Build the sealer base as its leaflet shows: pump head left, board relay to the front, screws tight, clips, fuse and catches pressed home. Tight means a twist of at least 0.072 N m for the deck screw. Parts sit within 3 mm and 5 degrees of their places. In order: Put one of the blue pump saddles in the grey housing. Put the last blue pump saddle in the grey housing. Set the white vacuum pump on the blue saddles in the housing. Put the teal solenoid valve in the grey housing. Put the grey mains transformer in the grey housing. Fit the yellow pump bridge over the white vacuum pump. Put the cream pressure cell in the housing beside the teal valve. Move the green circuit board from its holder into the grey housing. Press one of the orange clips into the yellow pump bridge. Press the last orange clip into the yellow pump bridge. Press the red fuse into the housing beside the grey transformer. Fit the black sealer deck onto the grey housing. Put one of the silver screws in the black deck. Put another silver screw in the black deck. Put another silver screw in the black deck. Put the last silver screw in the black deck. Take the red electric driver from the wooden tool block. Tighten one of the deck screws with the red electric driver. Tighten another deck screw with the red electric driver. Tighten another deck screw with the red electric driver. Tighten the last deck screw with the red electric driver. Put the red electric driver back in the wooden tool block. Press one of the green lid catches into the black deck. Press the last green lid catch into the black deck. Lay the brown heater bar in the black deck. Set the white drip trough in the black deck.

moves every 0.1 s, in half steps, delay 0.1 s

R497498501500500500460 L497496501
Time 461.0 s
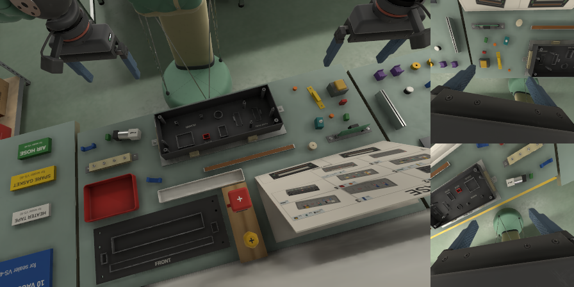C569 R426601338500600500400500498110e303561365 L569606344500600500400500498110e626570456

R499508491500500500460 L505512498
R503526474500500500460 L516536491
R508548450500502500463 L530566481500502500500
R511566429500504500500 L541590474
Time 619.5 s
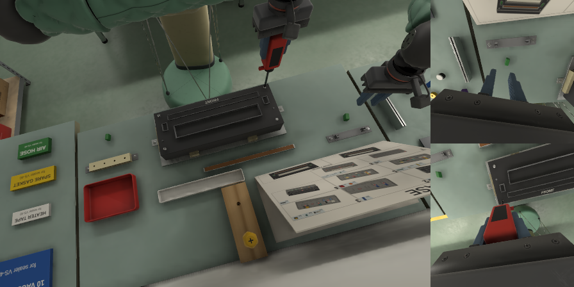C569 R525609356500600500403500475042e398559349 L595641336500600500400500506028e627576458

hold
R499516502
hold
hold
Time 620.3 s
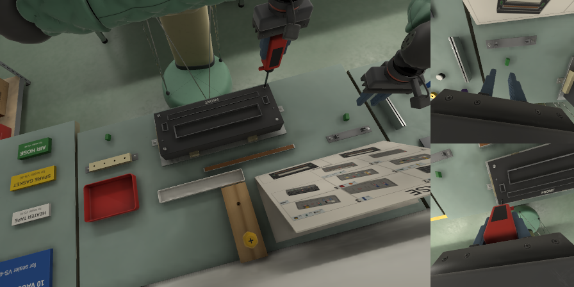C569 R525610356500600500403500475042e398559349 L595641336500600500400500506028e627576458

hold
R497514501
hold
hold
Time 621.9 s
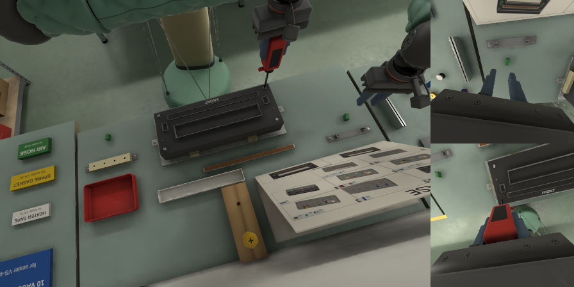C569 R525610356500600500403500475042e398560348 L595641336500600500400500506028e627576458

hold
hold
hold
hold
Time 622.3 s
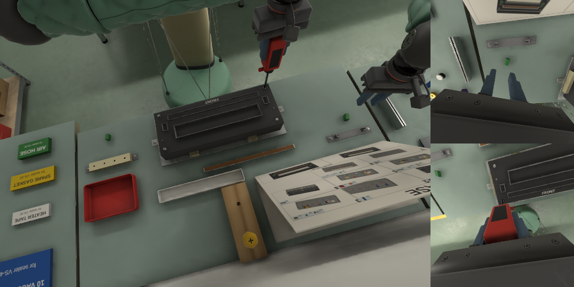C569 R525611356500600500403500474042e398560348 L595641336500600500400500506028e627576458

hold
hold
hold
hold
hold
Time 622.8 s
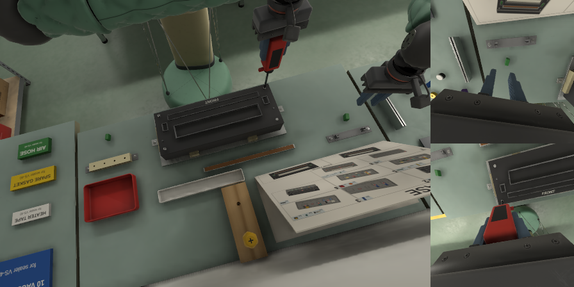C569 R525611356500600500404500473042e398560348 L595641336500600500400500506028e627576458

R497504501500502500500
R497498501500500500500
R497498501500494500500
R497496503498490499500
R497494503498492499500
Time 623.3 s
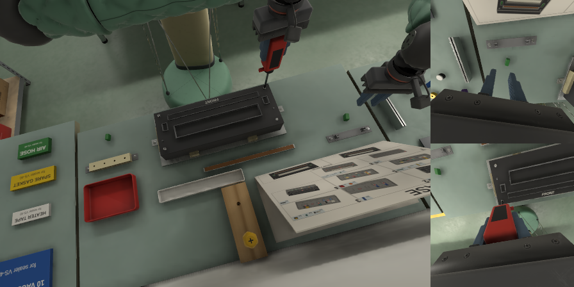C569 R525611356500600500405500470042e398560348 L595641336500600500400500506028e627576458

R497490503
R497484501
R499482502
R499488504
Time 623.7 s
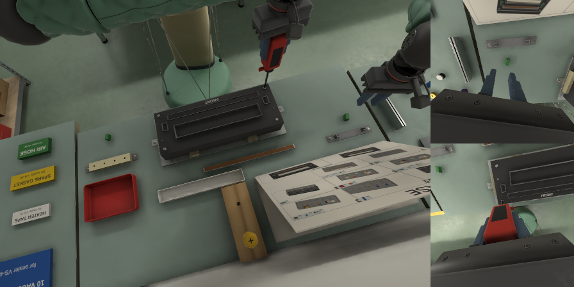C569 R525609356500600500405500468042e398559348 L595641336500600500400500506028e627576458

hold
hold
hold
R482482498
R458470491
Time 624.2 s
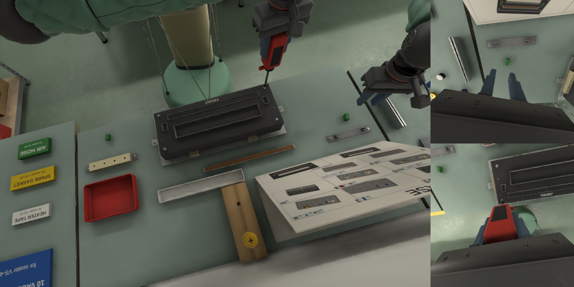C569 R525609356500600500405500468042e398559349 L595641336500600500400500506028e627576458

R423470483500502500500
R394480476
R379488471502504501500e397506490
R374492471e391508495
